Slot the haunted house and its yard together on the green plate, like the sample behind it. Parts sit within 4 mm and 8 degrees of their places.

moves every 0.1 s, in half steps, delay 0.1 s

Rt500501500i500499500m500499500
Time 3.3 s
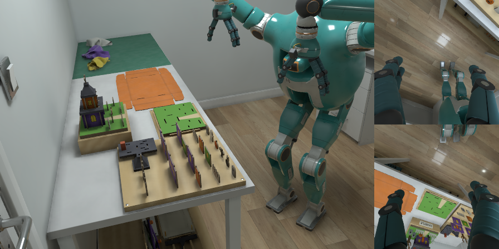C529 R530594603500600500568500427126t500425646i512574647m488574647e523548675 L580602491499600500432499574126t500575645i512426647m488426647e654557497

R496500498500500503500t500509500i500491500m500491500 L508500504
R489500496497502505500t500512500i500488500m500488500 L518500509
R478498492496506511500t500511500i500489500m500489500 L539500520
R467496488494508518500t500508499i500490499m500490499 L563500531
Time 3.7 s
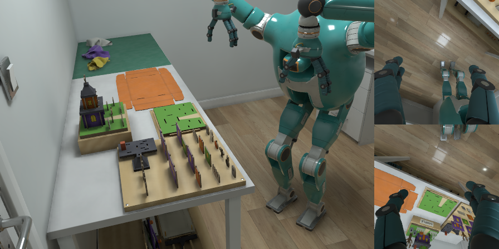C529 R528594602497600499567501426112t500435646i512564647m488564647e523548676 L583602493499600500432499574126t500575645i512426647m488426647e656558497

R463496486492508519500t500507500i500489500m500489500 L583498539
R464496488492508519500t500506500i500489500m500489500 L592498544
R472496491494506515500t500506500i500488500m500488500 L594500547
R483496495496502508500t500507500i500489500m500489500 L597500548
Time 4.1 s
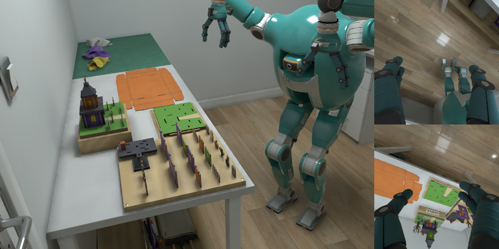C529 R520593599483598495562506422091t500443646i512551647m488551647e524547676 L600602501499600499432500574126t500575645i512426647m488426647e672559496

R490498498498502504500t500508500i500489500m500489500 L594500547
Rt500508500i500490500m500490500 L589500544
Rt500509500i500495500m500495500 L577500538
Rt500509500i500496500m500496500 L563498531
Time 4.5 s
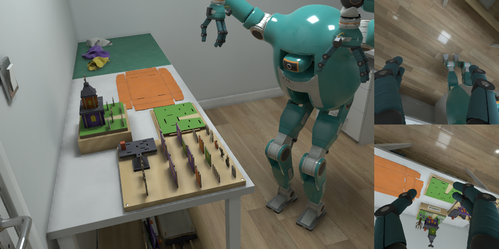C529 R519593599481598494561507421070t500452646i512539647m488539647e524547676 L620602510499600499432500573126t500575645i512426647m488426647e691563500

Rt500509500 L546498522
Rt500501500i500496500m500496500 L528500513
Rt500509498i500490498m500490498 L513500507
Rt500503499i500498499m500498499 L504500502
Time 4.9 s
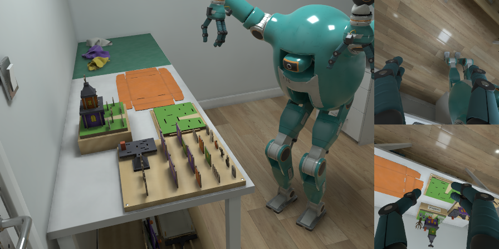C529 R519593599480598494561507421056t500460646i512534647m488534647e524547676 L629602515499600499432500574126t500575645i512426647m488426647e700566504

Rt500512498i500494499m500494499
Rt500499501i500505501m500505501
Rt500498501i500504501m500504501
R502492499498500501500e513480503 L500492500
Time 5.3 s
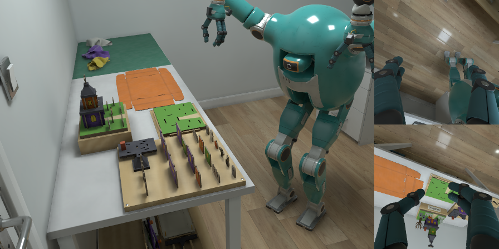C529 R519593599480598494561507421051t500465645i512533646m488533646e524547676 L629602515499600500432500574126t500575645i512426647m488426647e700566504

R503474500e539440510 L501476502e501482502
R504456502500500503500e563404511 L503458503498500501500e501468502
R503448500500500503500e575392507 L503452500498500501500e500462500
R500452500e577394500 L500452500e499464498
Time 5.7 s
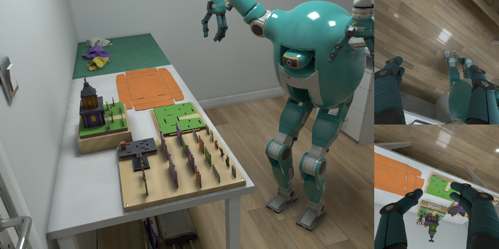C529 R519586599479598493561507421054t500463646i512535647m488535647e531535677 L630595515498600499432500574126t500575645i512426647m488426647e700562504

R497464500e555416495 L499464498e496470495
R496484498502500499500e522452492 L497484497502500499500e492488491
R495504497 L497500497e490506490
R496510498500500497500 L499506498502500499500
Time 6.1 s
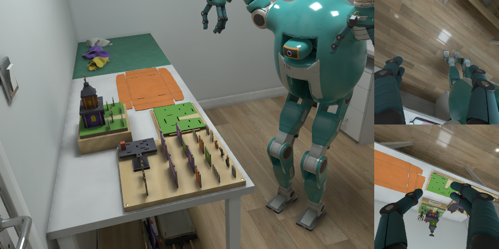C529 R519579599480598493561508421054t500463646i512535647m488535647e543518676 L629589515498600500432499574126t500575645i512426647m488426647e700556503

hold
hold
hold
L500500500
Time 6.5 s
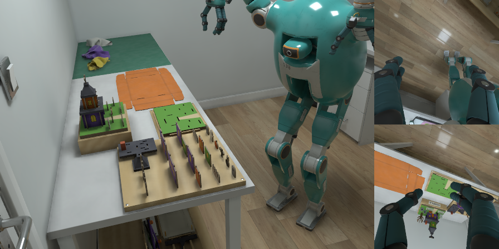C529 R519580599480598493561507421054t500463646i512535647m488535647e542518676 L629589515499600500432499574126t500575645i512426647m488426647e699557502

B501502498
B503505497
B505507495
B507509493
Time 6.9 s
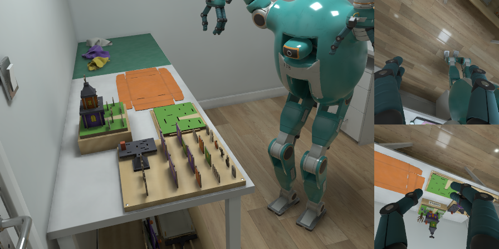C529 R519580599480598493561507421054t500463646i512535647m488535647e543518675 L629589514499600500433499574126t500575645i512426647m488426647e699557501

B508512490
B510514489
B511517487
B513519486
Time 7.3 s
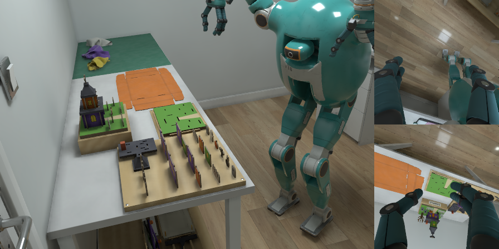C529 R519580595480598494558507419054t500463646i512535647m488535647e545518671 L626589506499600500435499576126t500575645i512426647m488426647e695557491

B515521484
B516523482
B518525480
B519527479
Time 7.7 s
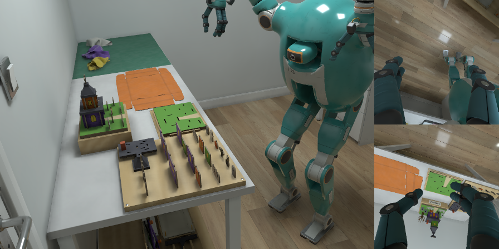C529 R519580590480598495554507416054t500463646i512535647m488535647e548518666 L622589497499600500439499579126t500575645i512426647m488426647e691557480

B520528478
B521530477
B523532476
B524533474
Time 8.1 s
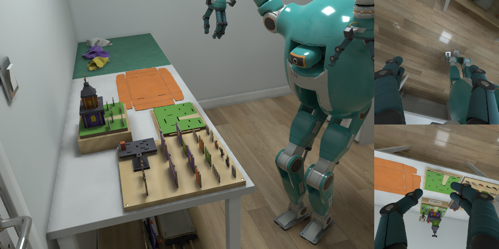C529 R518580583480598496548507413054t500463646i512535647m488535647e553518657 L615589483499600500444499583126t500575645i512426647m488426647e683557462

B524534473
B525536472
B526537472
B527537471
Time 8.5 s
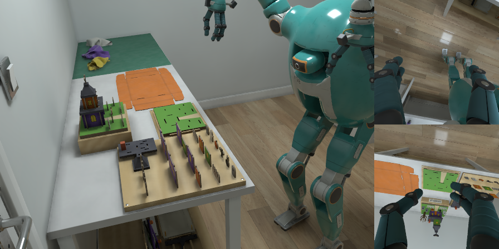C529 R517580573479598498540507409054t500463646i512535647m488535647e559518642 L604589465499600500452499588126t500575645i512426647m488426647e668557435

B528538470
B528539469
B528539469
B528539469
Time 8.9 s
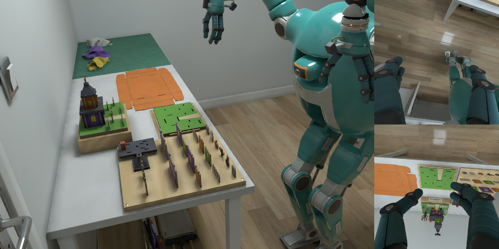C529 R515580565479598500533507406054t500463646i512535647m488535647e562518632 L593589450499600500459499591126t500575645i512426647m488426647e657557419

B529540469
B529540469
B529540469
B529540469
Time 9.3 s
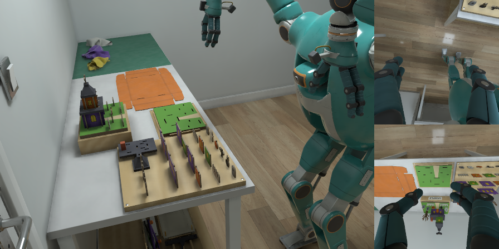C529 R512580556479598502524507403054t500463646i512535647m488535647e565518618 L579589434499600500468499595126t500575645i512426647m488426647e640557397

B528539469
B527538470
B527538470
B527537471
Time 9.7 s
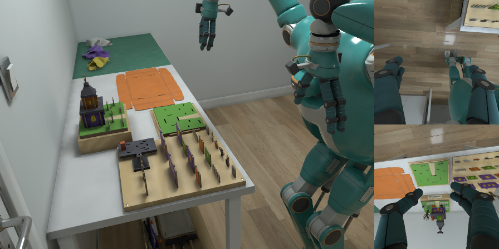C529 R508580547479598504515507401054t500463646i512535647m488535647e566518605 L564589420499600501477499597126t500575645i512426647m488426647e621557377

B526536472
B525535473
B524534474
B522532475
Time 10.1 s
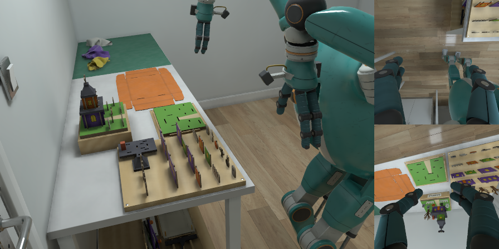C529 R504580539480598506505507400054t500463646i512535647m488535647e567518589 L547589406499600501486499599126t500575645i512426647m488426647e597557356

B522531476
B521529477
B519527479
B518525480
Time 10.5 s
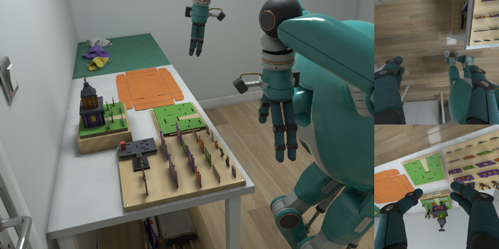C529 R499580533480598507499507400054t500463646i512535647m488535647e566518578 L534589398499600501493499600126t500575645i512426647m488426647e580557345

B517524481
B515522483
B513519485
B512517487
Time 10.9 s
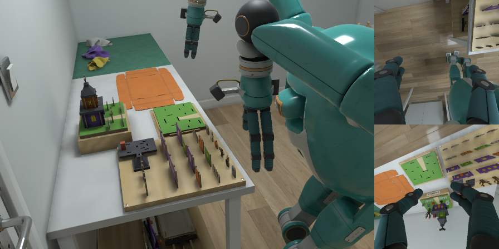C529 R497580529481598508494507400054t500463646i512535647m488535647e566518572 L524589392499600501498499600126t500575645i512426647m488426647e570557338

B510515489
B509512491
B507510492
B505508494
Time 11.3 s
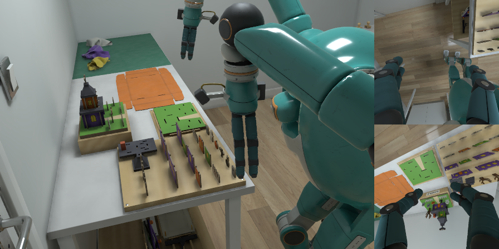C529 R495580526481598509491507401054t500463646i512535647m488535647e565518567 L518589389499600501501499600126t500575645i512426647m488426647e561557333

B503505496
B502503498
hold
hold
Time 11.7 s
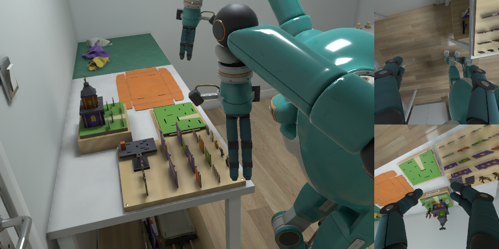C529 R494580525481598509490507401054t500463646i512535647m488535647e564518565 L516589388499600501502499600126t500575645i512426647m488426647e557557331

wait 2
R500500503
R501498507
R500496516500500503500
R502494524e517504515
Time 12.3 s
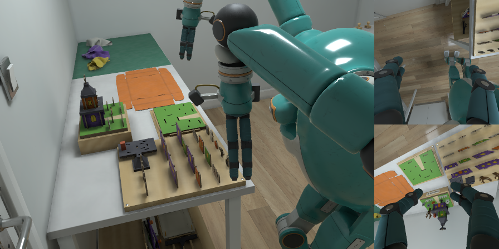C529 R494580526481598509490507401054t500463646i512535647m488535647e564518565 L516589388499600501502499600126t500575645i512426647m488426647e557557331

R504492533500500503500e522504518
R506492539498498504500e524508524
R505492545e527510530
R507496551497496503500e529516533
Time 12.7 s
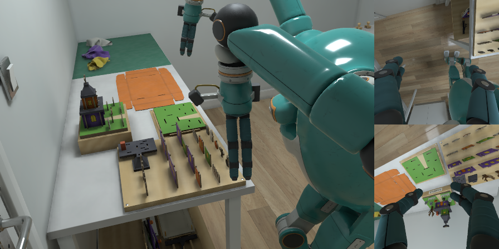C529 R495579532478597508490506401054t500463646i512535647m488535647e569519569 L516589388499600501502499600126t500575645i512426647m488426647e557557331

R509498552497496503500e532520536
R511502552497494503500e530526540
R511506552495492504500e531530542
R512516550494490502500e528536544
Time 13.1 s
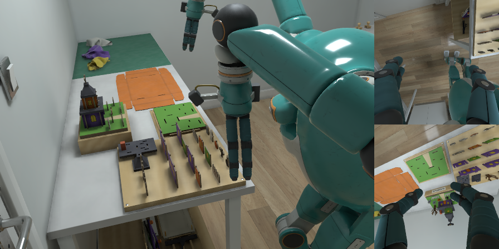C529 R497578545476597503495502400054t500463646i512535647m488535647e577526580 L516589388499600501502499600126t500575645i512426647m488426647e558557331

R512522544493488501500e524544545
R512528537493484501500e518548545
R510536528493480501500e509554544
R507542515492476499500e503556542
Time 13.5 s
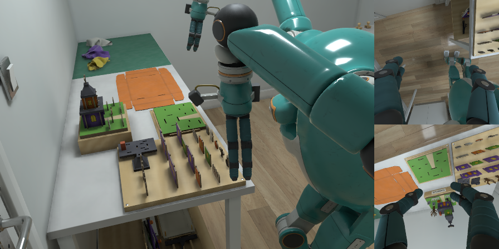C529 R499583552475597496504497400054t500463646i512535647m488535647e580533587 L516589388499600501502499600126t500575645i512426647m488426647e557558331

R505548503490472498500e492560538
R502550490493468498500e482560532
R500552477493462498500e471560528
R497552464493458498500e462560523
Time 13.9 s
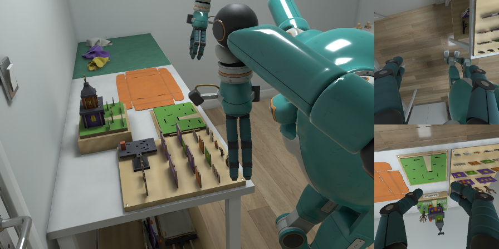C529 R500593552478596485524490403054t500463646i512535647m488535647e579546596 L516589388499600501502499600126t500575645i512426647m488426647e557558331

R496552454494456499500e454556516
R498550443497454500500e446550510
R499540434500450503500e442538501
R500540430501448502500e433536493
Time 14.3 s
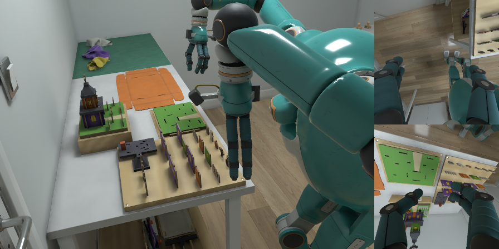C529 R500604542485596475555487417054t500463646i512535647m488535647e569558599 L516589388499600501502499600126t500575645i512426647m488426647e557557331

R504536428503448500500e430528487
R508530430507448502500e434514481
R512526432508448504500e436504475
R513522436508448504500e435504473
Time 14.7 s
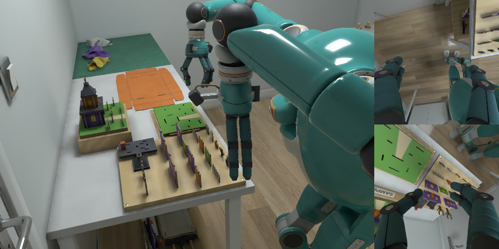C529 R501611527495596474582489444054t500463646i512535647m488535647e555564597 L516589388499600501502499600126t500575645i512426647m488426647e557557331

R514520440511450504500e439496469 Le503498500
R513518449511454504500e445488467
R516516456514456504500e451484468
R514510463514460504500e457476468
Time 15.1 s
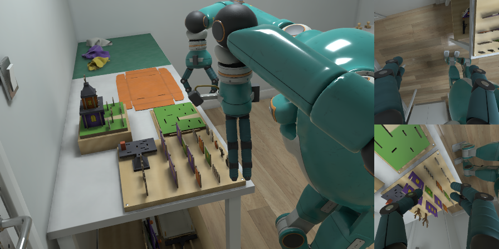C529 R504616514501598481597495478054t500463646i512535647m488535647e542563590 L516589388499600501502499600126t500575645i512426647m488426647e558557331

R515512470514464504500e463480470
R513508474511468504500e469480471
R511508481511472504500e473480473
R510508487511476504500e478482476
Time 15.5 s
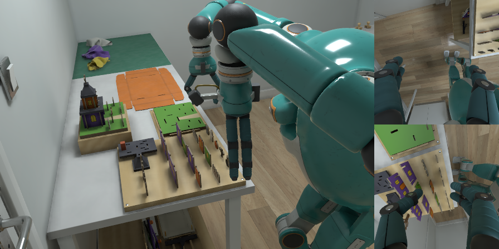C529 R507618507501600492600499508054t500463646i512535647m488535647e532558582 L516589388499600501502499600126t500575645i512426647m488426647e558557331

R510506490510480502500e482482478 Le497504500
R505502493508486501500e486488483
R503502495506490501500e491492489
R500502497503494500500
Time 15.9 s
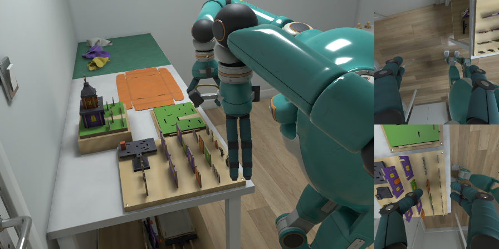C529 R509620506500600499598500521054t500463646i512535647m488535647e530555579 L516589388499600501502499600126t500575645i512426647m488426647e558557331

hold
R500500500
hold
hold
R501490502t500509500i500491500m500491500
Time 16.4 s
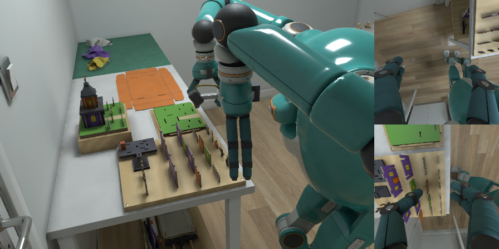C529 R509620506500600500597500523054t500463646i512535647m488535647e529555578 L516589388499600501502499600126t500575645i512426647m488426647e558557331

R503486503t500512500i500488500m500488500
R504508505498498501500t500512500i500488500m500488500
R508540507500496500500t500513500i500488500m500488500
R508570509500496500500t500503499i500498499m500498499
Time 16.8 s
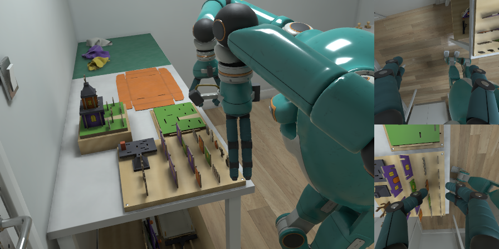C529 R509620506500600500597500524032t500475646i512524647m488524647e530554579 L516589388499600501502499600126t500575645i512426647m488426647e558557331

R506584508t500512496i500491497m500491497e493530503
R504578505500498500500t500505500i500495500m500495500e490528500
R503562503t500503501i500497501m500497501
R501542502t500500502i500498502m500498502
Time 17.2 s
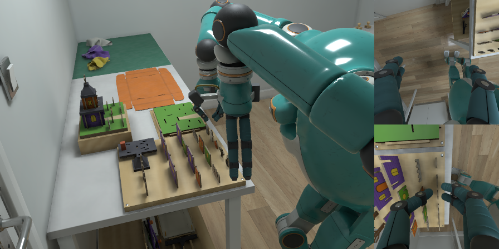C529 R511636508500600500597500526015t500484644i512516646m488516646e528561579 L516589388499600501502499600126t500575645i512426647m488426647e557557331

R500526500t500506498i500495499m500495499
R500512500t500515494i500488496m500488496
Rt500499500i500499500m500499500
Ri500503501m500503501
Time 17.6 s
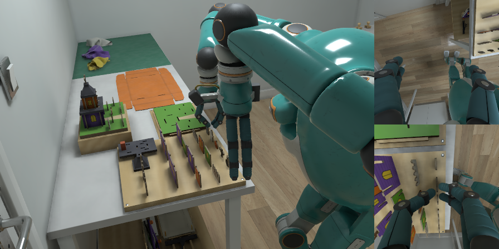C529 R511641508500600500597500526000t500493642i512509645m488509645e527564579 L516589388499600501502499600126t500575645i512426647m488426647e558557331

R500500500
hold
hold
hold
R502510499
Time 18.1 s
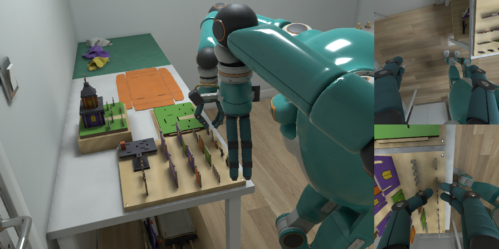C529 R511641508500600500597500526013t500484645i512514646m488514646e527564579 L516589388499600501502499600126t500575645i512426647m488426647e557557331

R503522500
R503534500
R500538500
R497532500
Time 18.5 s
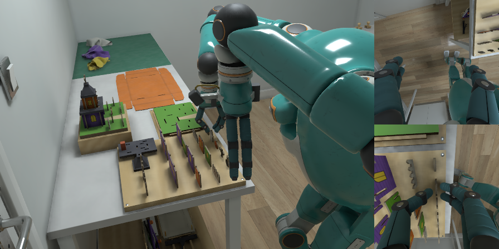C529 R511647508500600500596500526013t500484645i512515646m488515646e526567579 L516589388499600501502499600126t500575645i512426647m488426647e557557331

R498520501
R500510500
hold
hold
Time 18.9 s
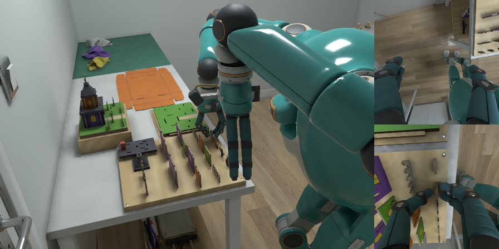C529 R511651508500600500597500526013t500484645i512515646m488515646e525570579 L516589388499600501502499600126t500575645i512426647m488426647e557557331

Rt500503500i500496500m500496500
Rt500504500
Ri500495500m500495500
Rt500504500i500495500m500495500
Rt500504500i500495500m500495500
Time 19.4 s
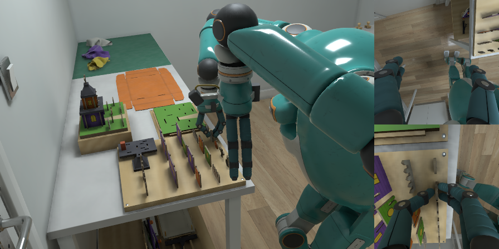C529 R511651508500600500596500526006t500488645i512511646m488511646e525570578 L516589388499600501502499600126t500575645i512426647m488426647e557557331

Rt500504500i500495500m500495500
Rt500501500i500499500m500499500
Rt500503498i500497498m500498498
Rt500507496i500495497m500495497
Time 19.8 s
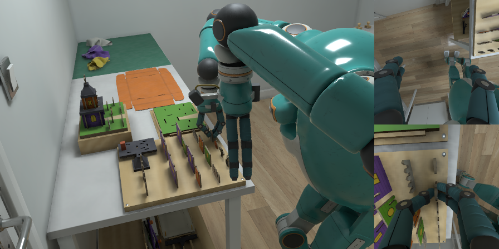C529 R511651508500600500596500526002t500489646i512508647m488508647e525570578 L516589388499600501502499600126t500575645i512426647m488426647e557557331

Rt500508496i500494497m500494497
hold
hold
R500492500
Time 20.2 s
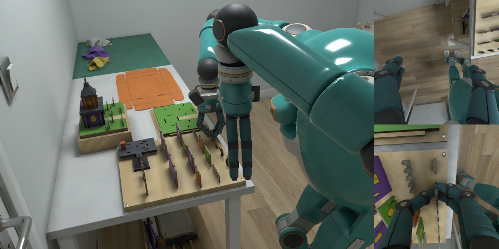C529 R511651508500600500597500526000t500490645i512507646m488508646e525570578 L516589388499600501502499600126t500575645i512426647m488426647e557557331

R500484500
R500474500
R500468500
R495462507
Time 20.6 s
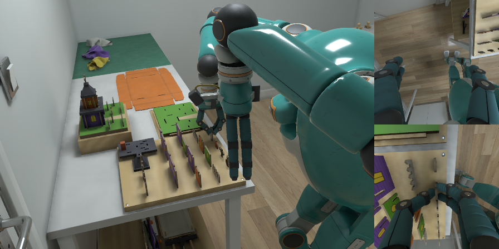C529 R511647508500600500596500526000t500490645i512507646m488508646e526568579 L516589388499600501502499600126t500575645i512426647m488426647e557557331

R490458513
R480462529
R468468543500500497500e533478525
R455480559e534482524
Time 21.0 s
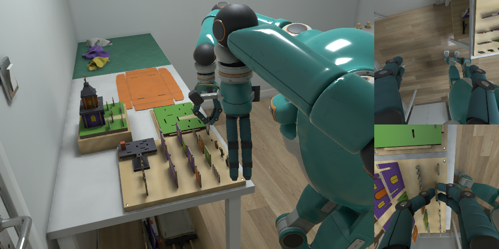C529 R508638512500600500597500526000t500490645i512507646m488508646e530564582 L516589388499600501502499600126t500575645i512426647m488426647e557557331

R445492569500500497500
R448506570502500496500
R452512564
R460518555
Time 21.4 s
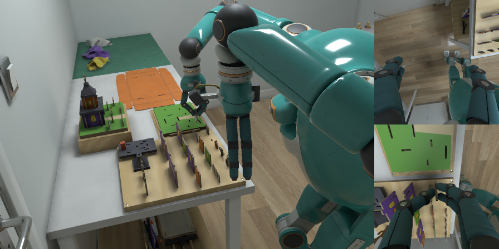C529 R496638528503600500596497526000t500490645i512507646m488508646e537563587 L516589388499600501502499600126t500575645i512426647m488426647e557557331

R468522543502500499500
R477526532
R484526518
R490518510
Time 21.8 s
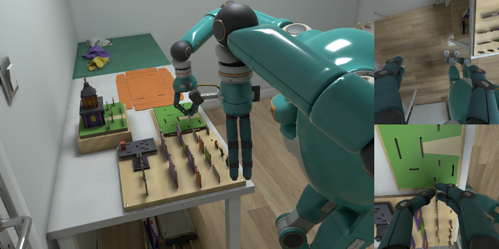C529 R491643535504600501596496526000t500490645i512507646m488508646e537565588 L516589388499600501502499600126t500575645i512426647m488426647e557557331

R495512504
hold
hold
hold
